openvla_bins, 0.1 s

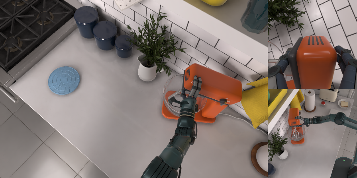R 240 -23 939, 19 -90 40, 32 -33 -89, 85, tips 0 -48 123, 10 52 122, -10 51 123. Camera 1215, 0 -41 -91

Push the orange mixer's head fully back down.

123 132 139 125 141 122 168 128 128 128 128 128 128 128 128 128
